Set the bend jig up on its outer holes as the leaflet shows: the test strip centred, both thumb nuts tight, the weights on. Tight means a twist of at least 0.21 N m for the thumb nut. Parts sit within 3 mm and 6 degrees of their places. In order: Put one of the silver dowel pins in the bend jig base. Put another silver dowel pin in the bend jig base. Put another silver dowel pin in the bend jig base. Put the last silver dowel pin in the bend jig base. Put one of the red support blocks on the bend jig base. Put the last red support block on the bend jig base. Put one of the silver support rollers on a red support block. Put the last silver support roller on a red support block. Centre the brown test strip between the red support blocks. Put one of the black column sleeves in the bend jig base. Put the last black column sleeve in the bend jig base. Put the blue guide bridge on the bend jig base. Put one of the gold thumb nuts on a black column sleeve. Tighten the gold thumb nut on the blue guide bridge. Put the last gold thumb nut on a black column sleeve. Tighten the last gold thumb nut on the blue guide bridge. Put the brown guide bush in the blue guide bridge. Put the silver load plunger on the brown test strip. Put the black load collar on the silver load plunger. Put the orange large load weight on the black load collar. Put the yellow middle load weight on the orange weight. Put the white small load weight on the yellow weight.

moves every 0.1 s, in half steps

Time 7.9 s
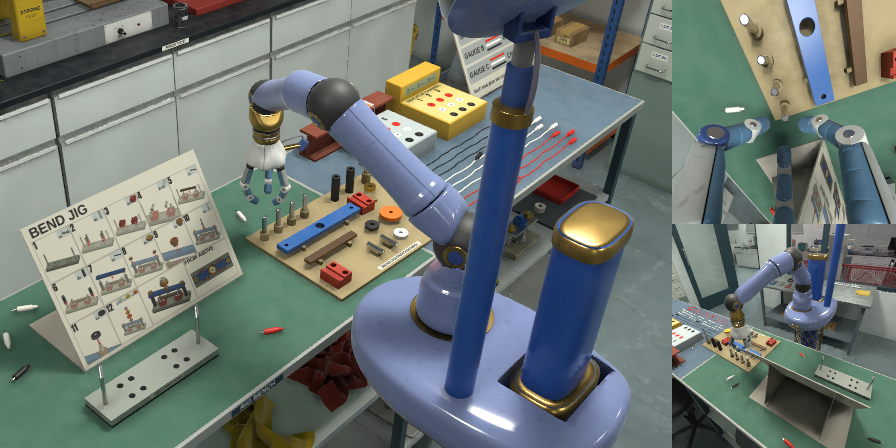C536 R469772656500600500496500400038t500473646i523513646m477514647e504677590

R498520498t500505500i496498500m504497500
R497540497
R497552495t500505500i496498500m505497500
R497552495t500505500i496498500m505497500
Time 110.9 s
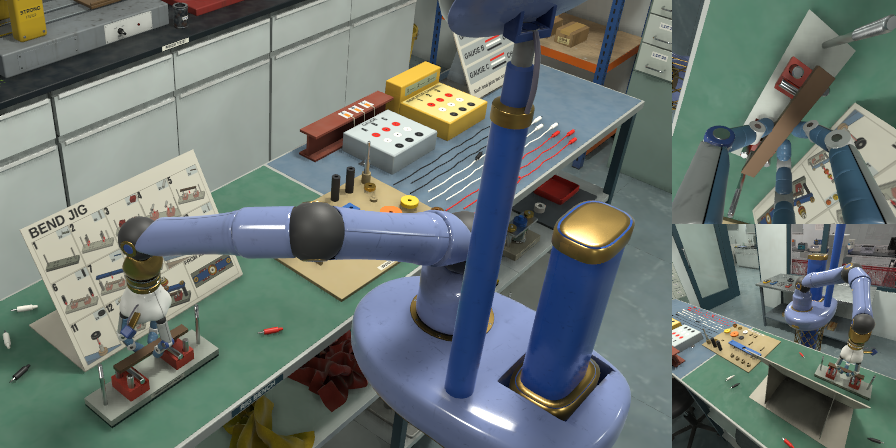C536 R424783541499600500420499560021t500478646i513511647m486508648e498694516

R500508502
R500508500
R500512500
R500516500
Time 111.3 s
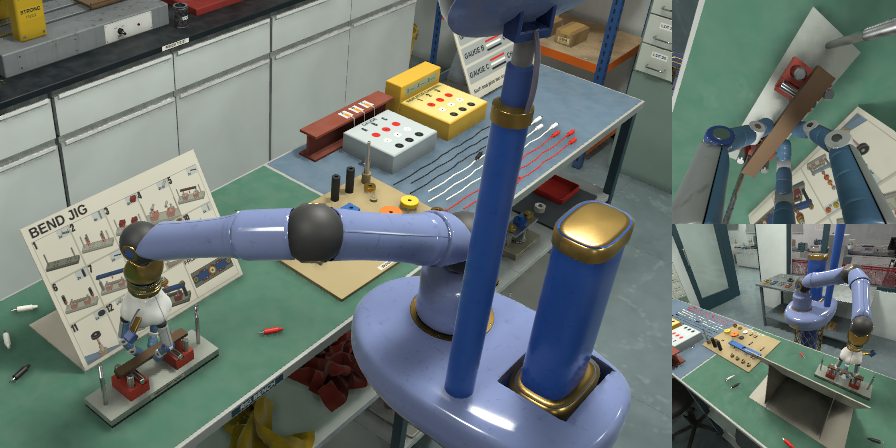C536 R423786541498600500420499559021t500478646i513511647m486508648e498695517

R500516500
R502516500
R502514500
hold
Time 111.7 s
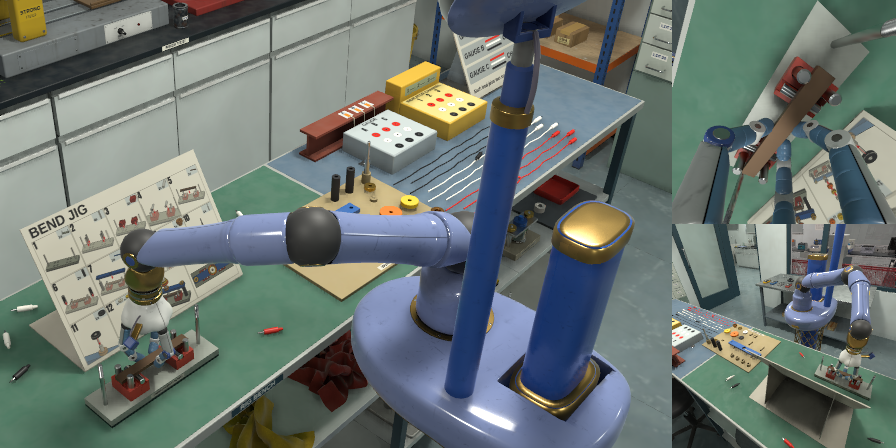C536 R424789541499600500420499559021t500478646i513511647m486508648e497697516

R500500502
hold
hold
R500498500
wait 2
Rt500501500i499498499m501500499
Rt500500501i499500500m501500500
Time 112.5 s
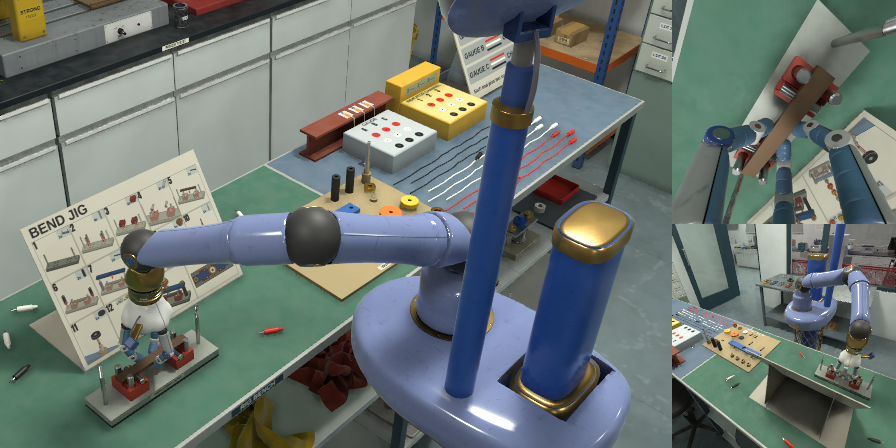C536 R423789541498600500420499559021t500478647i513511647m485509648e497697516

Rt500499500i501501500m499500500
R500500500t500499499i502501500m498500500
Rt500498499i503501500m498500500
Rt500498500i503501500m497501500
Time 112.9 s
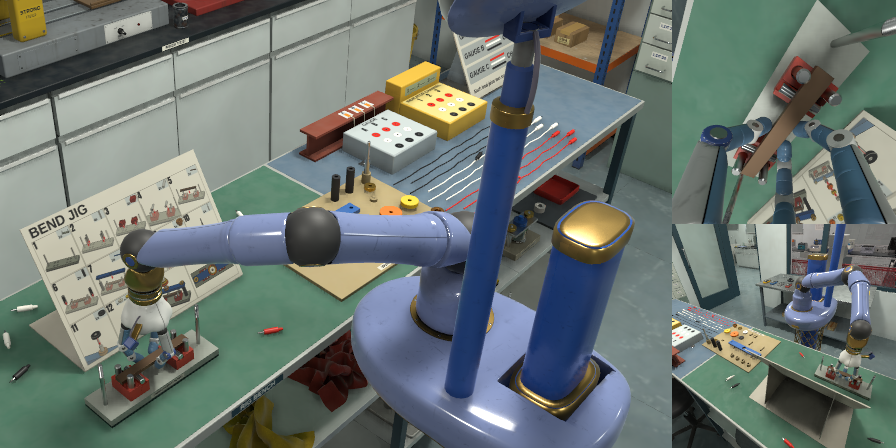C536 R423789541498600500420499559026t500475646i515512647m484510648e497697517

Rt500492500i511504500m489506499
Rt500491500i512504500m489506499
Rt500494500
Rt500499500
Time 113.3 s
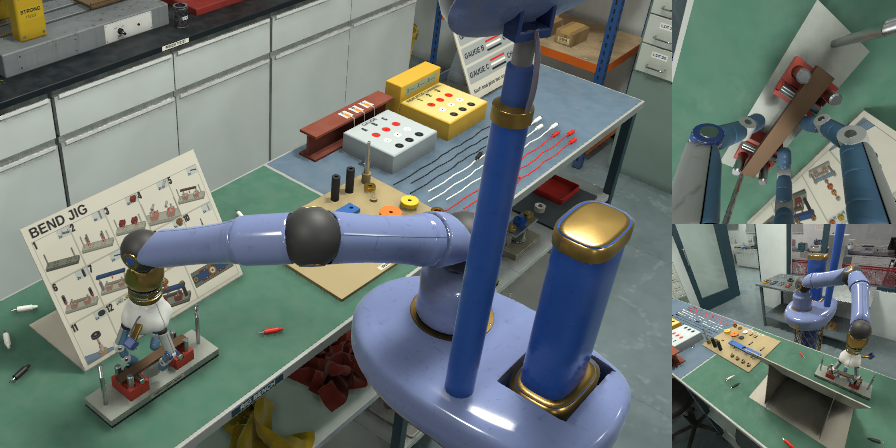C536 R423789541498600500420499559047t500467647i526516647m474515647e497697517

Rt500502500
Ri501500499
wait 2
R500484500
R502458502m500499500e509484496
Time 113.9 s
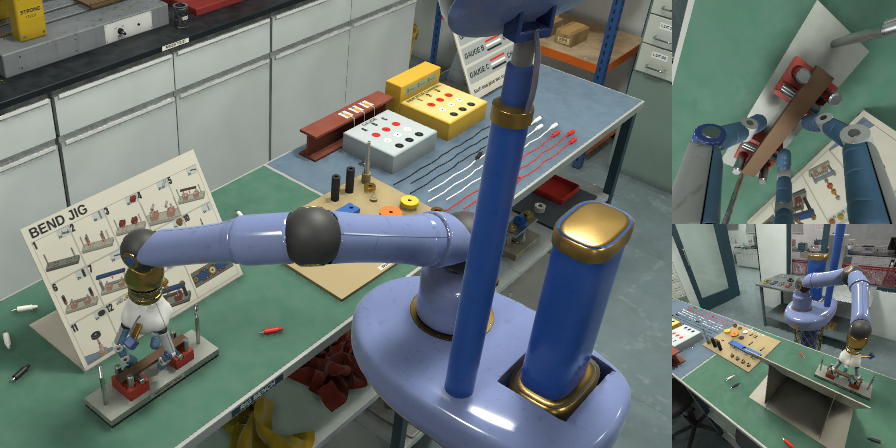C536 R423788541498600500420499559047t500469647i527516646m473516647e497696517

R506428509
R512404518500502500500
R524400542500504500500
R538416569500504498500e523444519
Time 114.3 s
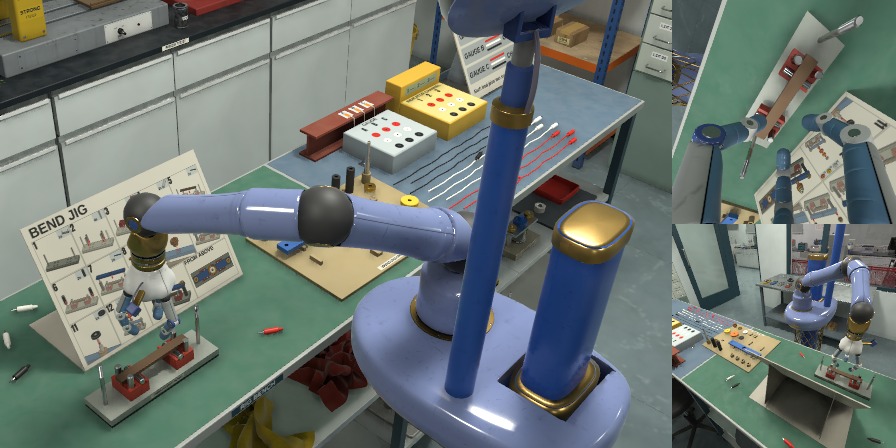C536 R426770545498600500420498560047t500469647i527516646m473515647e502686518

R552444593502504498500e518452525
R559474606502504498500e513460530
R562494611500506498500e506468536
R562506613500506498500e499476539
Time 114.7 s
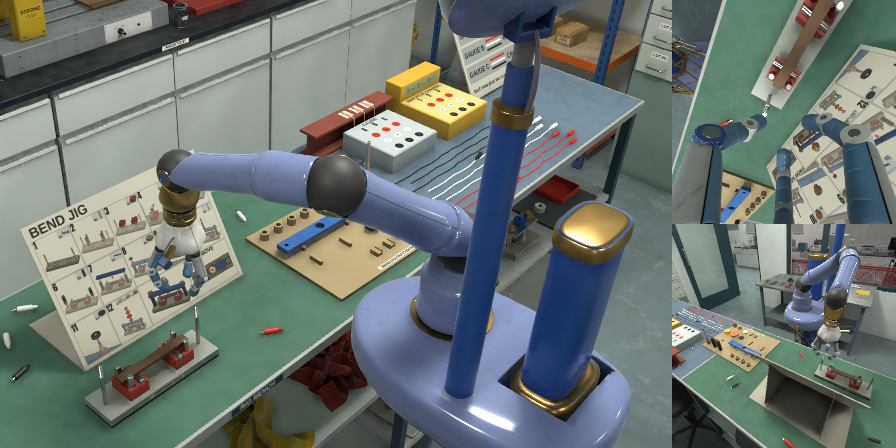C536 R436762564498600500422498562047t500469647i527516646m473515647e505676524

R562510613502504498500e495480542
R562508611502504498500e492484545
R562508611502506498500e489490550
R562510611502506498500e488492554
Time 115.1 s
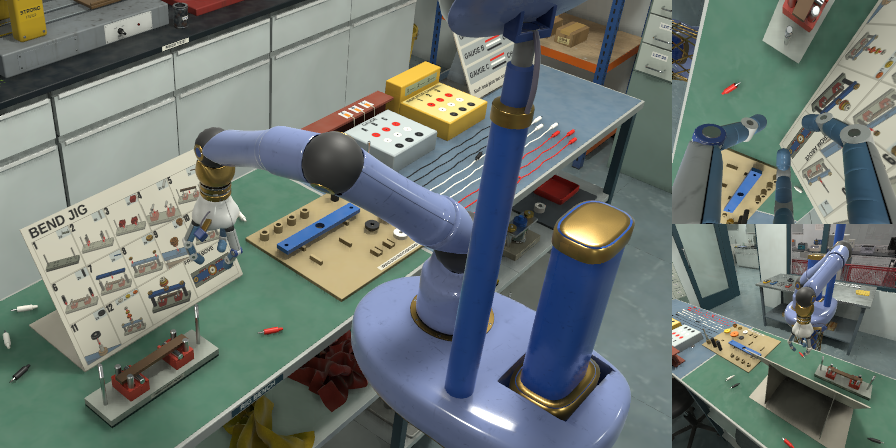C536 R451764591499600500424499565047t500469647i527516646m473515647e504673534

R562510611502506498500e486496558
R562508611502506500500e485498563
R562508611502506500500e484502567
R562508611502506500500e485506571
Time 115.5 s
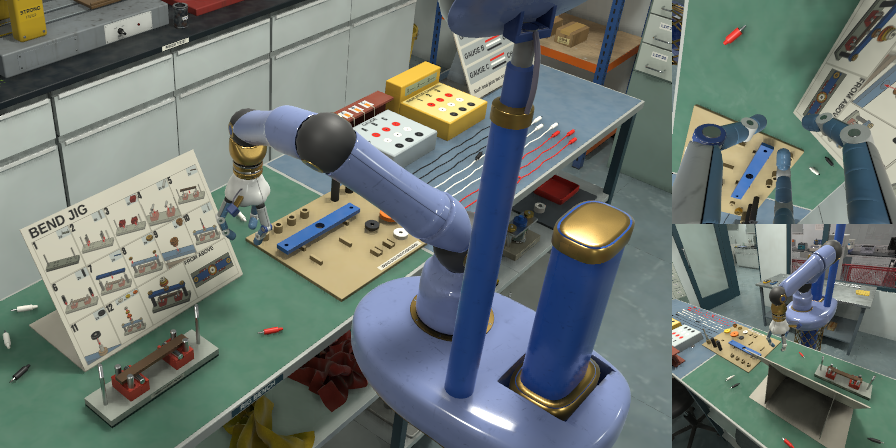C536 R464766615499600500427499569047t500469647i527516646m473515647e501672548

R562508611502506498500e486510575
R559508610502506498500e489514580
R559508610500506500500e492518584
R562508611500506500500e495522585
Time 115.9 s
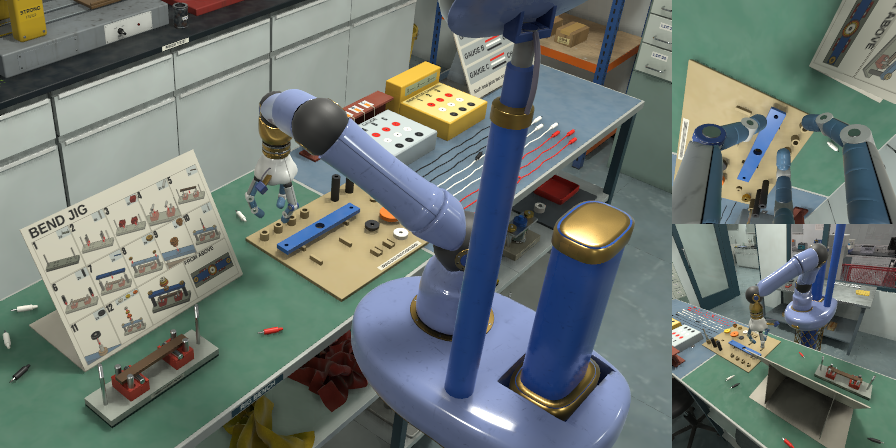C536 R477768639499600500430500572047t500469647i527516646m473515647e498675566

R562508611502506500500e499524586
R559508610502506500500e506526589
R559508610502506500500e512530592
R562508611502506500500e519536594
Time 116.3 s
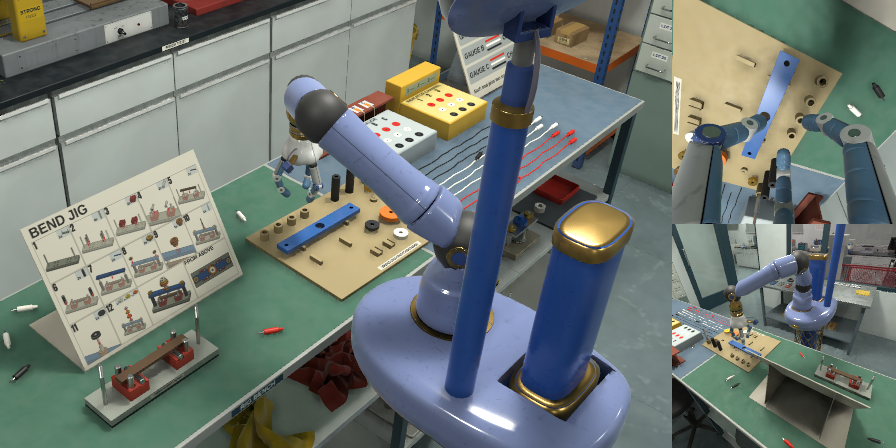C536 R489770660500600500433500574047t500469647i527516646m473515647e500681586

R562508611502504500500e525540595
R560510612502504500500e534542595
R560510612502504502500e542548597
R560508612502504502500
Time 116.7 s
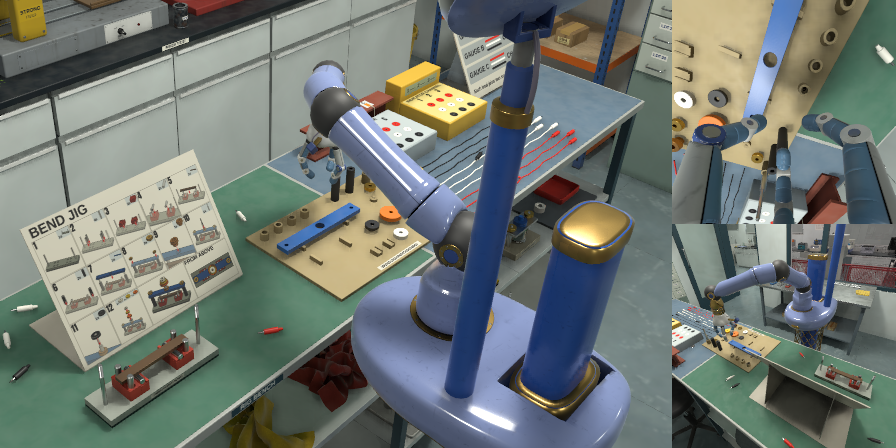C536 R504772687500600499436501577047t500469647i527516646m473515647e507691607

R557508608502504500500
R552508605
R544516584502502502500
R528526553
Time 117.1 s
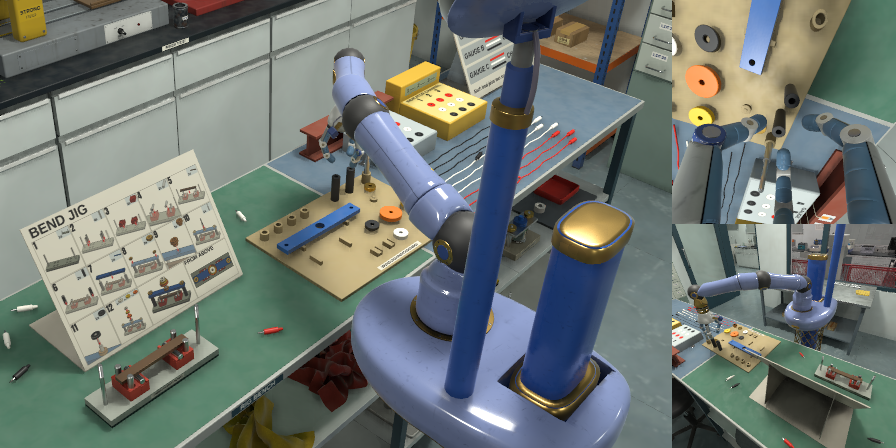C536 R515774706501600499438501578047t500469647i527516646m473515647e523705627

R512524526
R500512510
hold
hold
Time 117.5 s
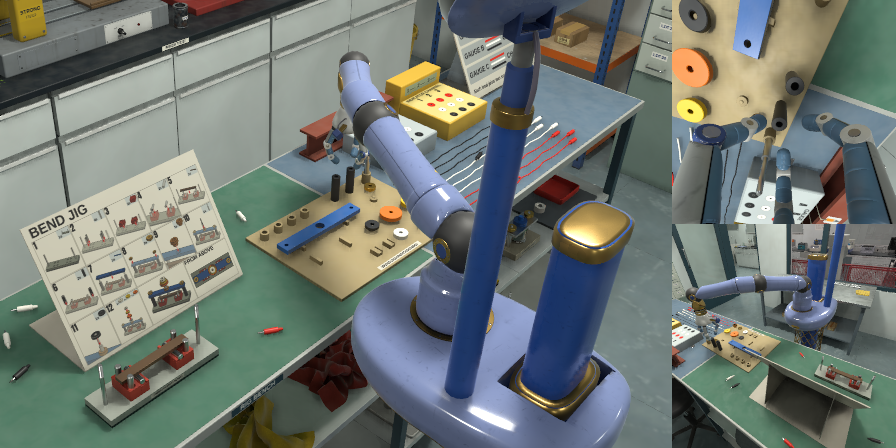C536 R517778712500600500438500579047t500469647i527516646m473515647e527709631

hold
hold
hold
hold
R506518499t500505500i496498500m505498500
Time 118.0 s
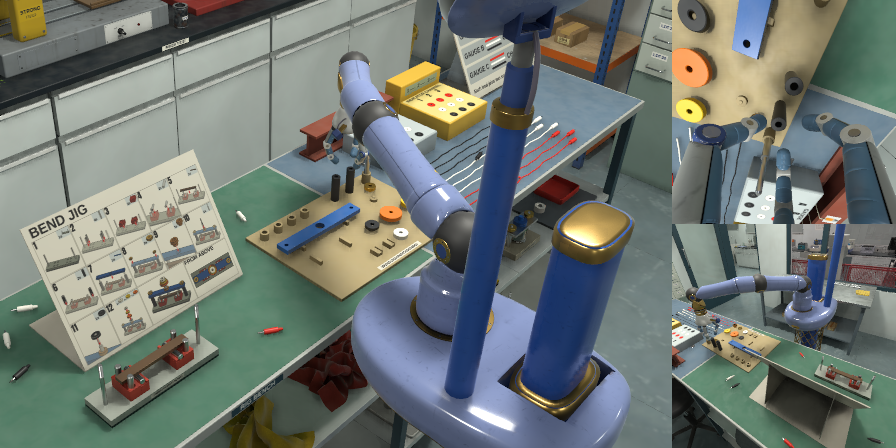C536 R517778712500600501438499579046t500469647i527516646m473515647e527708630

R512536497
R508542498500502500500t500505500i496498500m505498500
R502536498t500505500i496497500m505497500
R500520500t500505500i496497500m505497500
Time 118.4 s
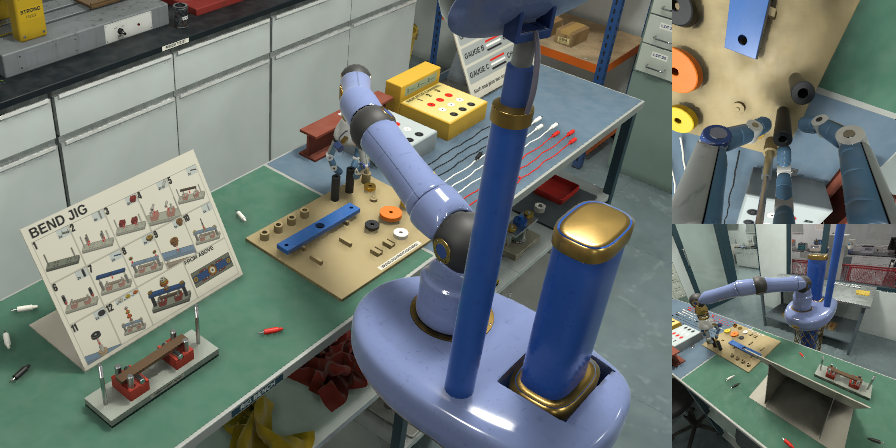C536 R519787711500600500439500579034t500476647i522513646m479512647e526711630

R500506500t500505500m505497500
Rt500505500i496498500m505497500
Rt500505500i496498500m505497500
Rt500505500i496498500m505497499
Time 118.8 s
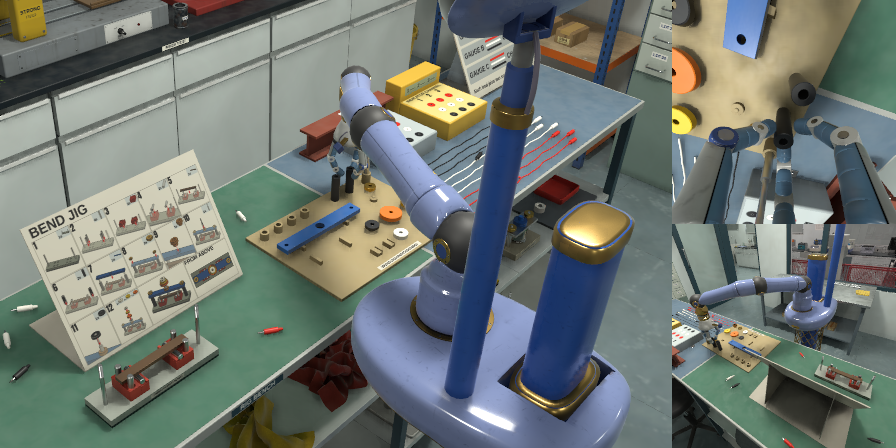C536 R519787711500600500439500579023t500481647i519511646m484509647e526711630

Rt500505500i496498500m505497499
Rt500500499i496498500m501499499
Rt500499499i496498500
Rt500505498i496498498m505497497
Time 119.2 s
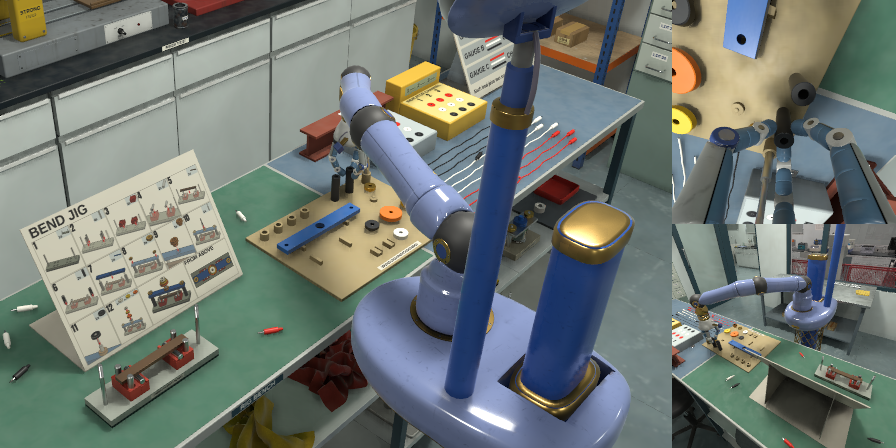C536 R519787711500600500439500579019t500482647i515509647m485509647e526711630

Rt500512496i491494495m512493494
R500496500t500514495i489493493m515492492
R500472500i488492493
R499442496500498500500t500511495m513491493e495478497
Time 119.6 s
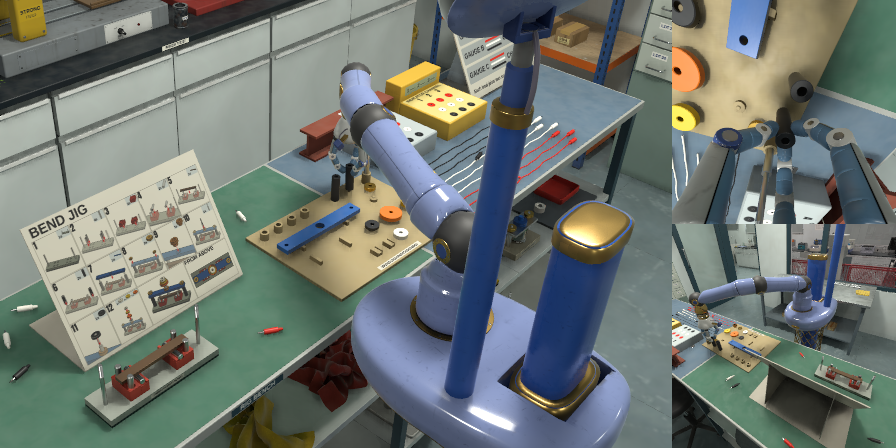C536 R519783711500600500439500579016t500485647i515509646m487509646e526710630

R493412485500494500500
R485398469500488498500t500512494i487491492m514490492
R470408441500482500500t500513494i485490491m515490491
R458432413498478500500t500515493i483489490m517489490
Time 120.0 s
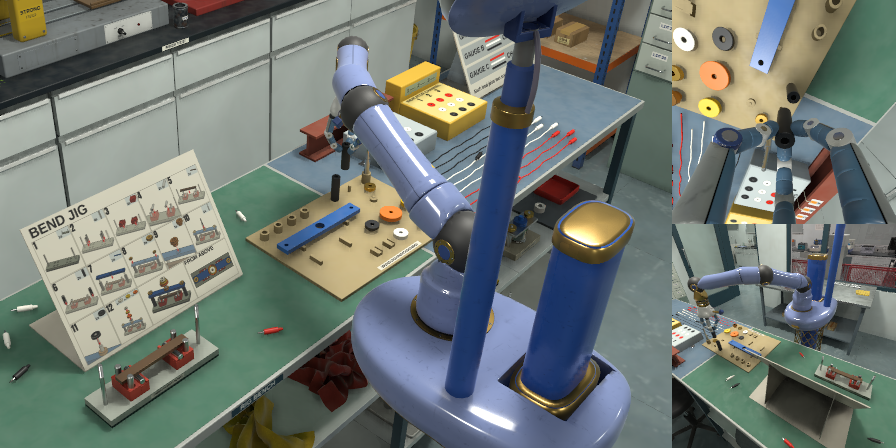C536 R514764702499600501431499572016t500485647i515509646m487508646e520697622

R450458394498474498500t500516492i483489489m518488489
R446480389498472498500e442436398
R444490386498472498500
R441494384498470498500
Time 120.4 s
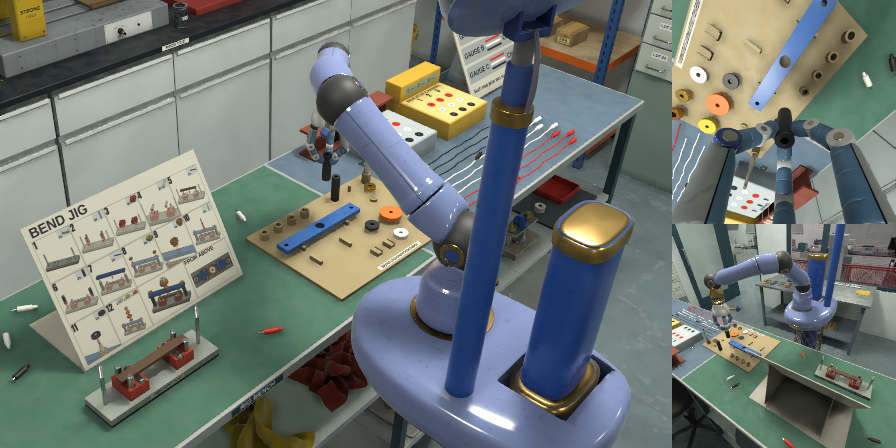C536 R502759679499600501417499556015t500485647i514509646m487508646e508681601

R443494384498468498500
R443494384498466498500e487458405
R444494386497464497500e492464408
R441496384497464497500e501464412
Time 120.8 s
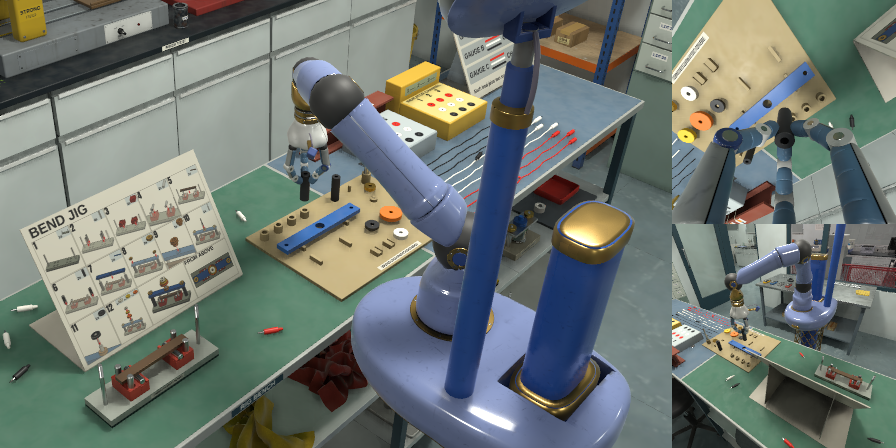C536 R491758657500600501407499537015t500485647i514509646m487508646e505671580

R442496386498464498500e508466416
R444494386498464500500e513470421
R444494386498464498500
R442494386500464498500
